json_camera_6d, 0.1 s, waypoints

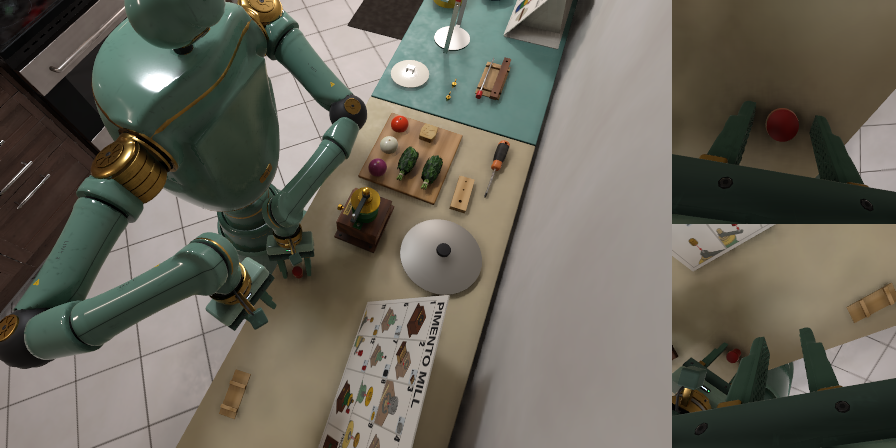R -140 170 707, 24 54 81, -56 76 -34, 30. L -103 126 964, 8 75 66, -99 10 1, 52. Base. Camera 940, -5 -43 -90
{"right": {"position": [-0.140, 0.170, 0.707], "rotation": [0.796, 0.367, -0.481, -0.555, 0.759, -0.339], "gripper": 0.030}, "left": {"position": [-0.103, 0.126, 0.964], "rotation": [0.063, 0.658, -0.750, -0.995, 0.103, 0.007], "gripper": 0.052}, "base": [0.000, 0.000, 0.000]}

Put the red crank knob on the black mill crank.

{"right": {"position": [-0.140, 0.170, 0.707], "rotation": [0.796, 0.367, -0.481, -0.555, 0.759, -0.339], "gripper": 0.030}, "left": {"position": [-0.103, 0.125, 0.964], "rotation": [0.072, 0.664, -0.744, -0.994, 0.110, 0.002], "gripper": 0.016}, "base": [0.000, 0.000, 0.000]}
